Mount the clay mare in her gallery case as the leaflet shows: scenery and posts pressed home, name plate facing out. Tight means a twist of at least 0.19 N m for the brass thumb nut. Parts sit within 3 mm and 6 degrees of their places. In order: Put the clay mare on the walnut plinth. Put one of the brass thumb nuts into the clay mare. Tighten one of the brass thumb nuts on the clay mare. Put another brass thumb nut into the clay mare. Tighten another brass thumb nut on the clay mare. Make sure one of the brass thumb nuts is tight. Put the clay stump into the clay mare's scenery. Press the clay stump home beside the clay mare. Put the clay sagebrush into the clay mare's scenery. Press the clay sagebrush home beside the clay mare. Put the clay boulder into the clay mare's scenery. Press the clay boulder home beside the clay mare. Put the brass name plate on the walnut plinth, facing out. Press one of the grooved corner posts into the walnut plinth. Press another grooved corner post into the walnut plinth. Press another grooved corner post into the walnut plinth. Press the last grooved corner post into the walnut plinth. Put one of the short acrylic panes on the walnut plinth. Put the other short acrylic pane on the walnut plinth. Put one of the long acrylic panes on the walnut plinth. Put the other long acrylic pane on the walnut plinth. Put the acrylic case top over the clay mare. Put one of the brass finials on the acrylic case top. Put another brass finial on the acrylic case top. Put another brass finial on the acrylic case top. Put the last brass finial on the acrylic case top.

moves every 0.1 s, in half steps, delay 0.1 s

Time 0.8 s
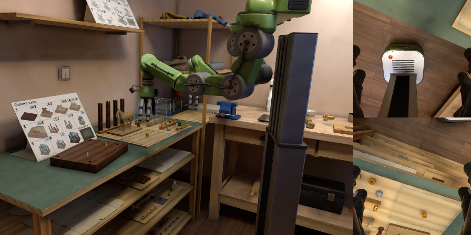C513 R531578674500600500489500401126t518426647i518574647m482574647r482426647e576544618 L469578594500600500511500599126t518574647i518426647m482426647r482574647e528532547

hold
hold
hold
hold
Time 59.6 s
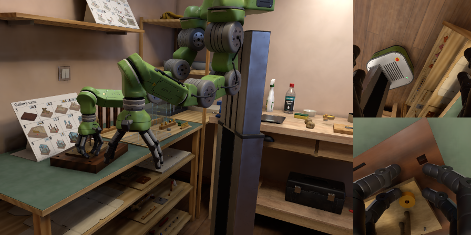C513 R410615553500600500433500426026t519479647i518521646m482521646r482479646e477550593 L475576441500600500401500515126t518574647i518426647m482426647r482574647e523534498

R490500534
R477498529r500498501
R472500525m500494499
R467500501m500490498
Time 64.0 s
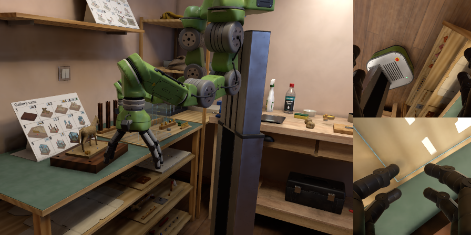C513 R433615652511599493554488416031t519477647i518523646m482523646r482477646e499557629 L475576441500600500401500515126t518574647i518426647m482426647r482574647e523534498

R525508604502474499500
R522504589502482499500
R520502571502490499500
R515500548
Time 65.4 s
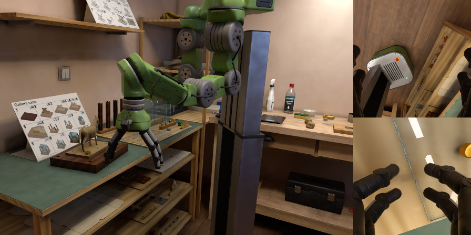C513 R440618680513599496569488429031t519477647i518523646m482523646r482477646e495554639 L475576441500600500401500515126t518574647i518426647m482426647r482574647e523534498

hold
hold
B498498502
B492491510
B483481520
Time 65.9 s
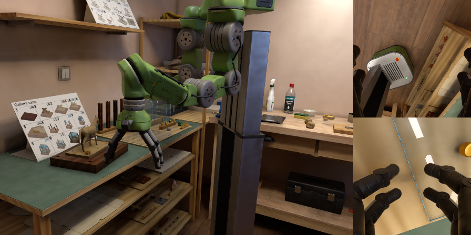C513 R439618680514599496570488430031t519477647i518523646m482523646r482477646e495554640 L476577441501600501401501514126t518574647i518426647m482426647r482574647e524534499

B474471531
B467462539
B462456546
B458452550
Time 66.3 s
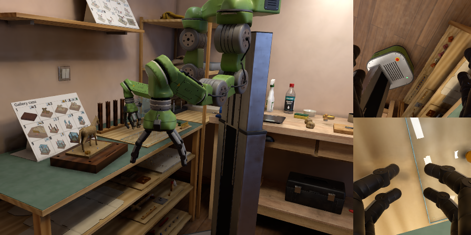C513 R438617684514599498576488436031t519477647i518523646m482523646r482477646e497554647 L496577450500600501400500505126t518574647i518426647m482426647r482574647e536534509

B457450552
B459451551
B462454548
B466460542
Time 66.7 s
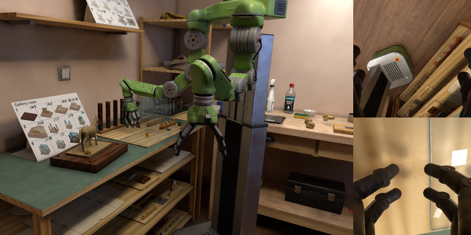C513 R435618691514599499585488448031t519477647i518523646m482523646r482477646e498554662 L527576468500600500400500491126t518574647i518426647m482426647r482574647e557534531

B472468534
B480478524
B489488513
hold
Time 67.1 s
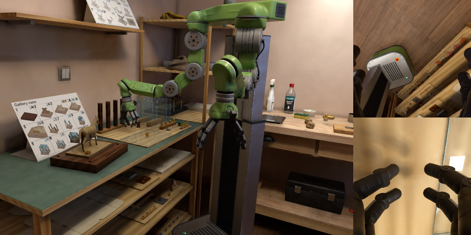C513 R432618695514599500589488456031t519477647i518523646m482523646r482477646e497554673 L544575482500600500402500482126t518574647i518426647m482426647r482574647e570534548

hold
hold
hold
hold
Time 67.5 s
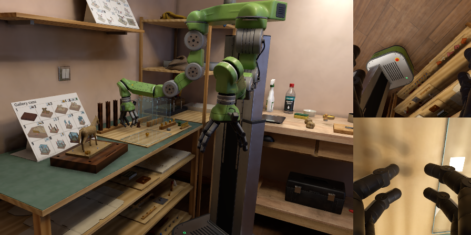C513 R431618693514599501589488456031t519477647i518523646m482523646r482477646e497554674 L544577480500600501402501481126t518574647i518426647m482426647r482574647e571534550

hold
hold
hold
hold
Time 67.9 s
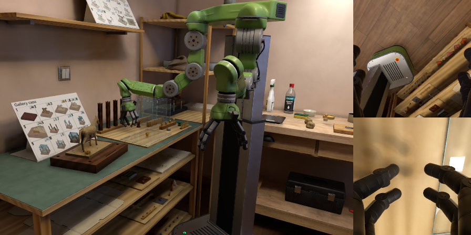C513 R432618695514599500589488456031t519477647i518523646m482523646r482477646e498554674 L544576481500600500402500481126t518574647i518426647m482426647r482574647e571534550

hold
R504478503500502500500t500501500i500499500m500499500r500501500
R509458509498504501500t500504499i500495499m500495499r500505499
R522446527495506503500t500501500i500499500m500499500r500501500
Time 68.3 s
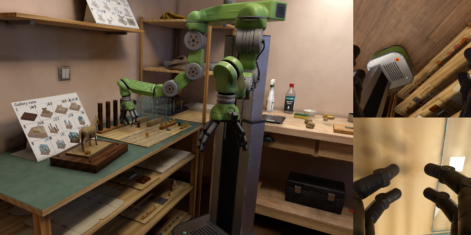C513 R432615695514599501589488456030t519477647i518523646m482523646r482477646e498554674 L544576481500600501402500481126t518574647i518426647m482426647r482574647e571534550

R539446547493508504500
R552452568492510506500
R553462583490512507500
R529474593493514504500
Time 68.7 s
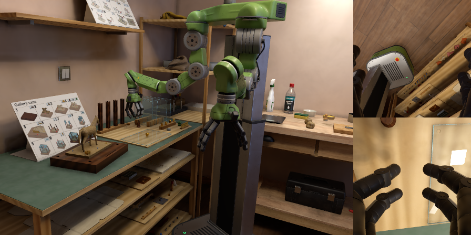C513 R441604708509599493586489450028t519478647i518522646m482522646r482478646e504551678 L544576481500600500402500481126t518574647i518426647m482426647r482574647e571534550

R495486598496516502500
R461500597503518496500
R442510594507518492500
R435526584511518490500
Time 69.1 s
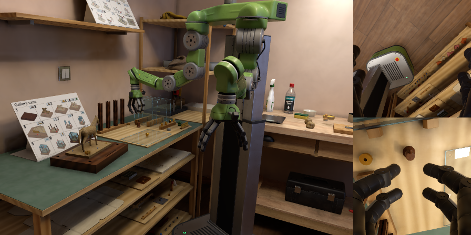C513 R437603725509599492580488441028t519478647i518522646m482522646r482478646e497548686 L544576481500600501402500481126t518574647i518426647m482426647r482574647e571534550

R437542571512516492500
R453552548509512496500
R471550528
R487542511504504503500
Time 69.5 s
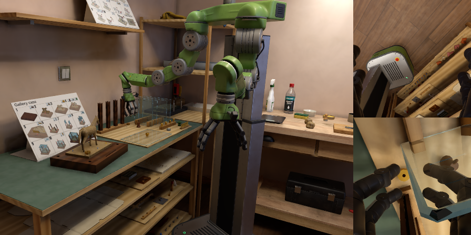C513 R425612738515599495573486433028t519478647i518522646m482522646r482478646e481541698 L544576481500600500402500481126t518574647i518426647m482426647r482574647e571534550

R496528502
R500514500
hold
hold
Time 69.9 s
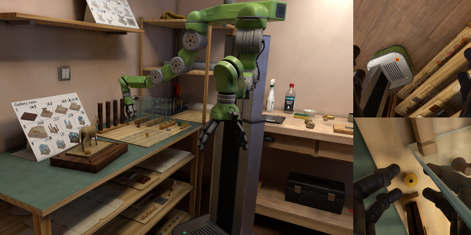C513 R424617739514599496572487432028t519478647i518522646m482522646r482478646e478540699 L544576481500600500402500481126t518574647i518426647m482426647r482574647e571534550

hold
R504508500
R508518498503502501500
R508528498
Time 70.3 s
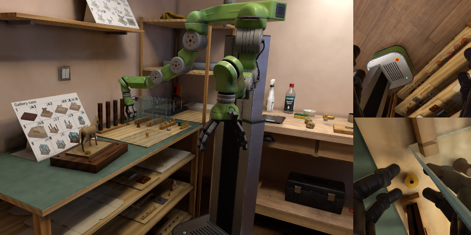C513 R424619739514599497572488432028t519478647i518522646m482522646r482478646e478540699 L544576481500600500402500481126t518574647i518426647m482426647r482574647e571534550

R505532497
R503526501
R503518501
R503508501
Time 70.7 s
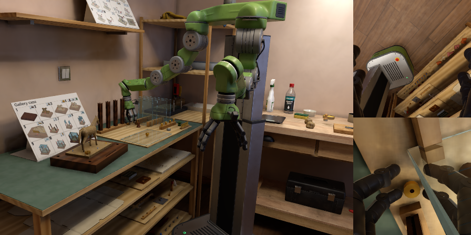C513 R425625739514599497571488431028t519478647i518522646m482522646r482478646e478541700 L544576481500600500402500481126t518574647i518426647m482426647r482574647e571534550

hold
hold
Rt500503500i500498500m500498500r500502500
Rt500505500i500495500m500496500r500504500
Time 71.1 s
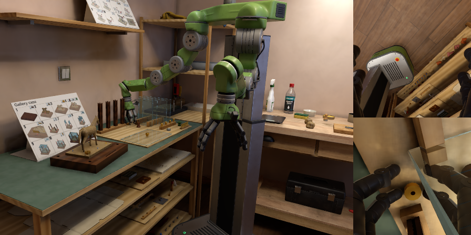C513 R425626739513599497571488431028t519478647i518522646m482522646r482478646e478541700 L544576481500600500402500481126t518574647i518426647m482426647r482574647e571534550

Rt500505500m500496500
Rt500505500i500495500m500496500r500504500
R502498499t500505500i500495500m500501500r500504500
Rt500505500i500495500m500501500r500499500
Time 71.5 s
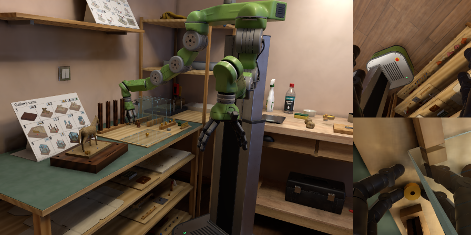C513 R425626739513599497571488431017t519484647i518517646m482519647r482481646e478541700 L544576481500600500402500481126t518574647i518426647m482426647r482574647e571534550

Rt500505500i500495500r500499500
Rt500505500i500495500m500499500
Rt500505500i500495500
Rt500505500i500495500
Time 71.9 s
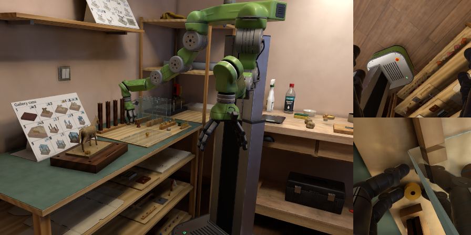C513 R425626739513599497571488431003t519491647i518510647m482520647r482481647e478541700 L544576481500600500402500481126t518574647i518426647m482426647r482574647e571534550

Rt500505500i500495500
Ri500495500
Rt500503498i500496498m500495498r500505499
Ri500496497m500494498
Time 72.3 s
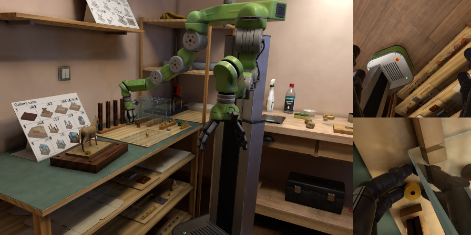C513 R425626739513599497571488431000t519494647i518508647m482520647r482481647e478541700 L544576481500600500402500481126t518574647i518426647m482426647r482574647e571534550

Ri500496497
Rt500504499i500495498m500494499r500506499
Rt500504499
hold
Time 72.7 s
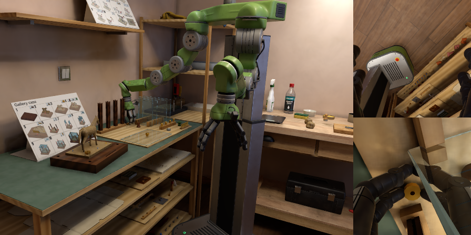C513 R425626739513599497571489431000t519495646i518507646m482518646r482482647e478541700 L544576481500600500402500481126t518574647i518426647m482426647r482574647e571534550

hold
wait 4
R504498498
hold
Rt500503498i500495498
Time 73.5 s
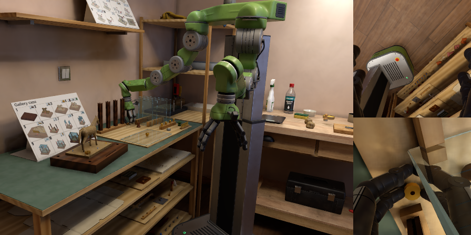C513 R425626739513599497571489431000t519495647i518508646m482518647r482482647e478541700 L544576481500600500402500481126t518574647i518426647m482426647r482574647e571534550

hold
R503494501
R504484500
R503482501t500503499
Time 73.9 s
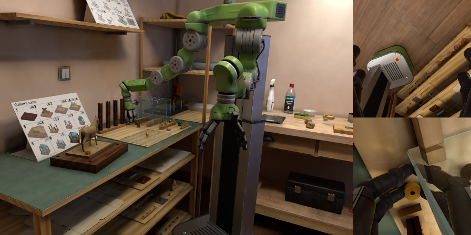C513 R425625739513599497571488431000t519495646i518508646m482518647r482482647e478542699 L544576481500600500402500481126t518574647i518426647m482426647r482574647e571534550

R502488499r500506498
Ri500496498
Rt500503499
hold
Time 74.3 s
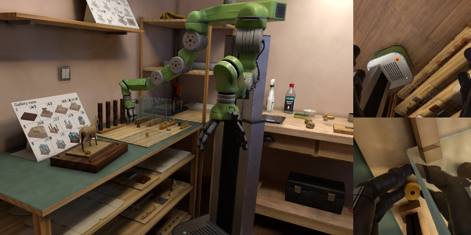C513 R425623739513599497571489431000t519495646i518507646m482518647r482482647e479542699 L544576481500600500402500481126t518574647i518426647m482426647r482574647e571534550

R502488499
R502468499t500502498
R508442494500504500500
R517418485500508500500
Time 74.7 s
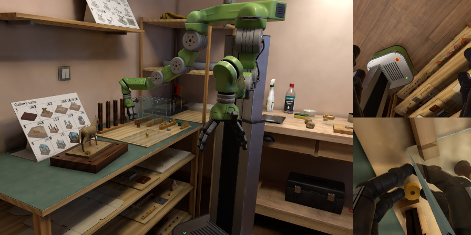C513 R425619739513599497571489431000t519495646i518508646m482518647r482482647e479542699 L544576481500600500402500481126t518574647i518426647m482426647r482574647e571534550

R529412468498510501500
R540418446497510499500
R547434425497512499500
R551454410496514500500
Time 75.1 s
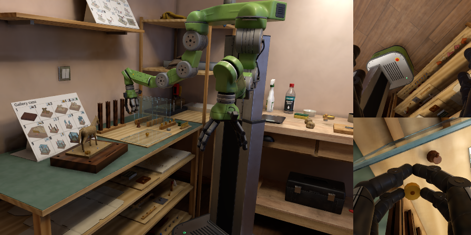C513 R431602731512599497566490426000t519494646i518507646m482518647r482482647e487545693 L544576481500600500402500481126t518574647i518426647m482426647r482574647e571534550

R548474400495514498500
R542488396494516496500
R531496393494516496500
R523500390495516498500
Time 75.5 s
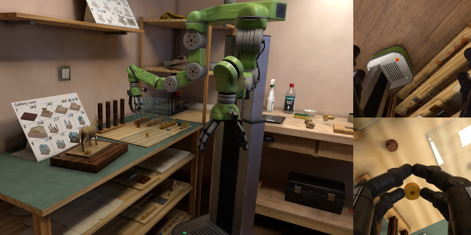C513 R440597710511599493558488419000t519494646i518507646m482518647r482482647e500548681 L544576481500600500402500481126t518574647i518426647m482426647r482574647e571534550

R513504386495516498500
R502506387496518496500
R495506386496518496500
R488506387496518497500
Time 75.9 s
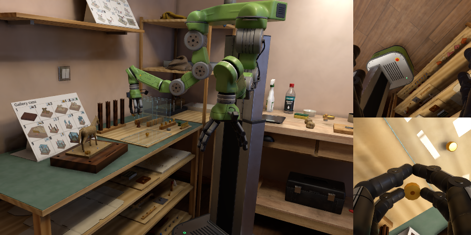C513 R442598687511599490548486413000t519494646i518507646m482518647r482482647e507552672 L544576481500600500402500481126t518574647i518426647m482426647r482574647e571534550

R482508388498518496500
R478508388499518498500
R474506390499516498500
R472506391500516500500
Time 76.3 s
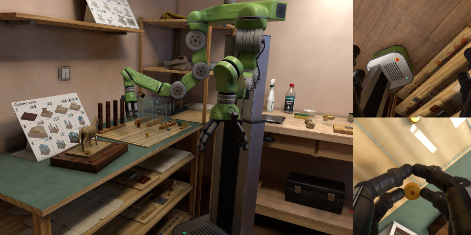C513 R439599664511599489536486408000t519494646i518507646m482518647r482482647e507555667 L544576481500600500402500481126t518574647i518426647m482426647r482574647e571534550

R470504390502516499500
R470504390502516499500
R468502391500516500500
R466502392501516502500
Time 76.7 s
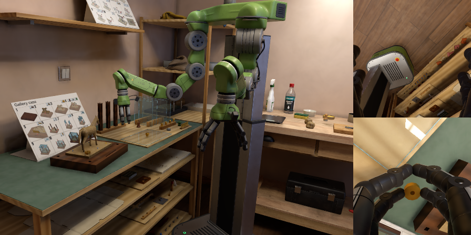C513 R432601638511599490524487404000t519494646i518507646m482518647r482482647e498558659 L544576481500600500402500481126t518574647i518426647m482426647r482574647e571534550

R466500392501514502500
R466500392499512503500
R467504394499512503500
R469508397499510503500
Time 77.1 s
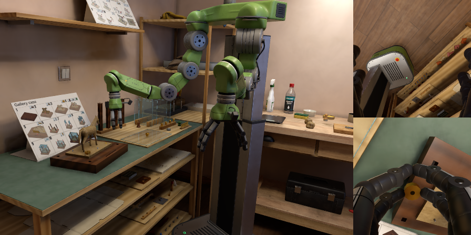C513 R425601618510599490517489402000t519494646i518507646m482518647r482482647e491557652 L544576481500600500402500481126t518574647i518426647m482426647r482574647e571534550

R471516410499508503500
R477524431i500497499
R487526455
R494524479
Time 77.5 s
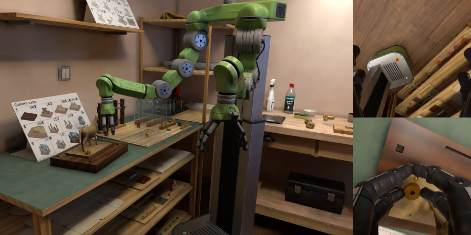C513 R420605601509599491512490401000t519494646i518507646m482518647r482482647e484552643 L544576481500600500402500482126t518574647i518426647m482426647r482574647e571534550

R499516494
hold
hold
R501500502
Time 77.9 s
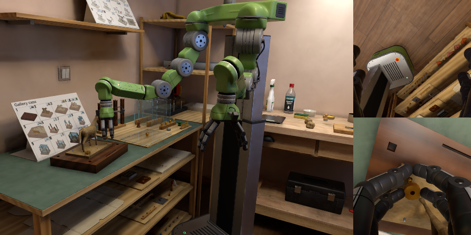C513 R420608599508599490512489401000t519494646i518507646m482518647r482482647e483552641 L544576481500600500402500481126t518574647i518426647m482426647r482574647e571534550

R501500502
hold
R504502503
R505508502
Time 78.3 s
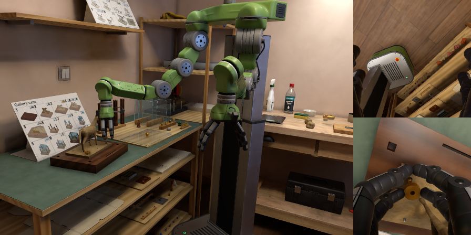C513 R419609599508599490512489401000t519494646i518507646m482518647r482482647e483552642 L544576481500600501402500481126t518574647i518426647m482426647r482574647e571534550

R506510504499500498500
R506510504
R504510503
R504510503
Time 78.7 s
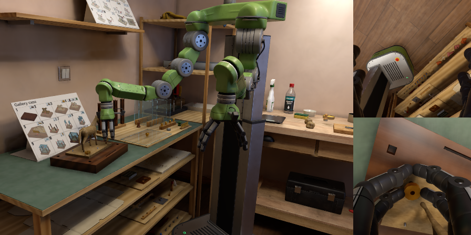C513 R420611600509599490512488401000t519494646i518507646m482518647r482482647e483552642 L544576481500600500402500481126t518574647i518426647m482426647r482574647e571534550

R501508502
R501508502
R501508502
R503506501
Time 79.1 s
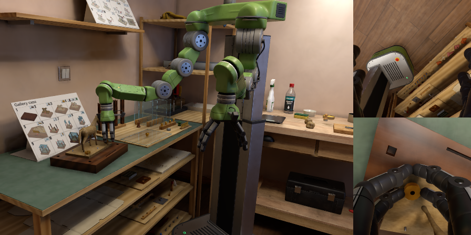C513 R420613600509599490512489401000t519494646i518507646m482518647r482482647e484552642 L544576481500600500402500481126t518574647i518426647m482426647r482574647e571534550

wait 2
R502502504
hold
Rt500502499r500505498
Rt500498500i500501500m500496499r500503499
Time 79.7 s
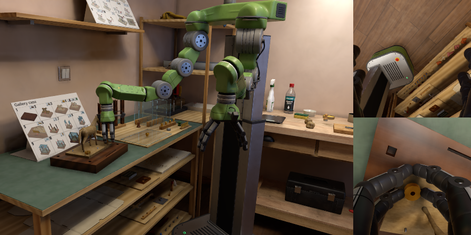C513 R420614600509599490512488401000t519494646i518507646m482518647r482483646e484552642 L544576481500600500402500481126t518574647i518426647m482426647r482574647e571534550

Rt500489501i500509501m500500499r500499500
Rt500484501i500514501m500502500r500497500
Ri500513500m500502500r500497500
Ri500508500m500502500r500497500
Rt500498500r500499500
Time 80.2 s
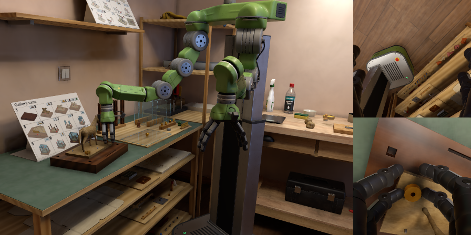C513 R421614600509599490512489401025t519479647i518520647m482520647r482480646e484553642 L544576481500600500402500481126t518574647i518426647m482426647r482574647e571534550

hold
R503498501503500501500
R504502498511500513500t500501500i500499500
R502506495519500524500
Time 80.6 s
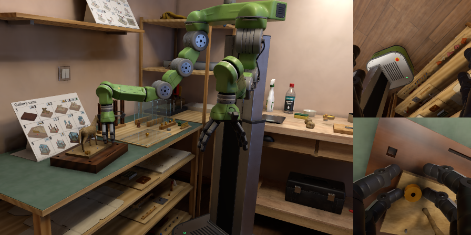C513 R421614600508599491512490401028t519478647i518521647m482521646r482479646e484553642 L544576481500600500402500481126t518574647i518426647m482426647r482574647e571534550

R496504484516500519500
R490498471
R501498479
R521500494r500505499
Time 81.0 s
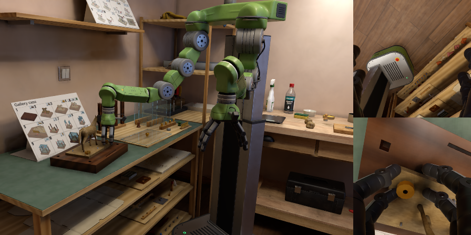C513 R419615596497600500513500401026t519479647i518521647m482521646r482472648e486553638 L544576481500600500402500482126t518574647i518426647m482426647r482574647e571534550

R534500501r500510498
R538500508r500512498
R523498529r500514497
R504498549r500513497
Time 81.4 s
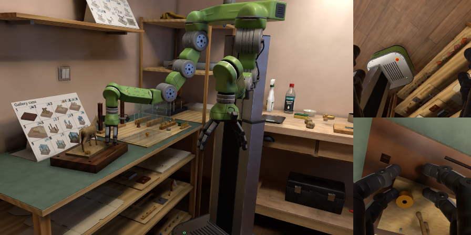C513 R425615597497600500513500401026t519479647i518521647m482521646r482476647e490556640 L544576481500600500402500482126t518574647i518426647m482426647r482574647e571534550

R487500540r500504499
R472500516r500497501
R463500503m500498500r500495501
R462500496m500493499
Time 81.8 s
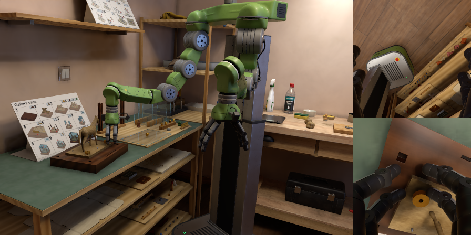C513 R421615602498600499513500401026t519479647i518521646m482529648r482481646e489555642 L545576481500600501402500481126t518574647i518426647m482426647r482574647e571534550

R479500475m500490498
R500498455m500489498
R520496463m500495499
R532496488m500500501
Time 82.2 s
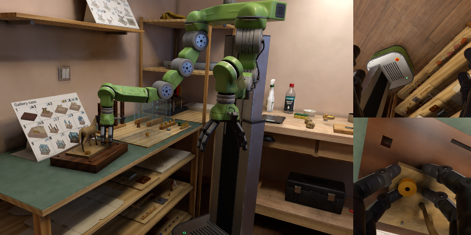C513 R418615597498600500513500401026t519479647i518520646m482519646r482477647e486552639 L544576481500600500402501482126t518574647i518426647m482426647r482574647e571534550

R541500502m500502500
R541500506r500509498
R523498529m500501500r500511498
R503500550r500510498
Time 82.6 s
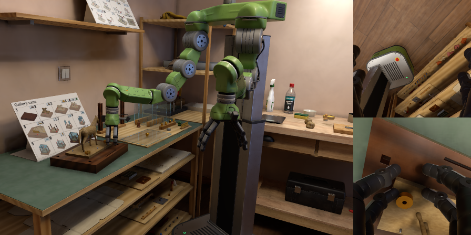C513 R425615597497600500513500401026t519479647i518521647m482520646r482476647e491556640 L544576481500600500402500481126t518574647i518426647m482426647r482574647e571534550

R482500540r500502500
R470500517r500499501
R463498503
R462500496m500494499r500498500
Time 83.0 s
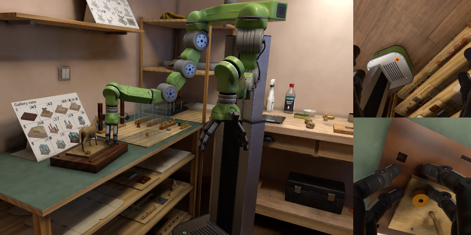C513 R422615603498600499514499401026t519479647i518520647m482528648r482480647e490556643 L545576481500600501402500481126t518574647i518426647m482426647r482574647e571534550

R479500475m500490498r500499500
R500500455m500490498
R520498463m500495499
R532496488m500499500
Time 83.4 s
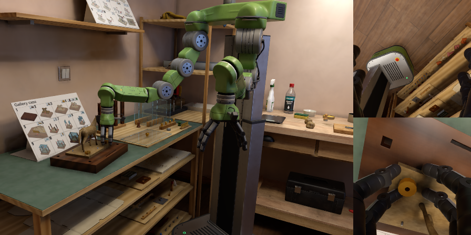C513 R418615596498600500513500401026t519479647i518520646m482520646r482477647e486552639 L544576481500600500402500482126t518574647i518426647m482426647r482574647e571534550

R541498502m500502500
R539500507r500509498
R523500529r500511497
R503500550r500510497
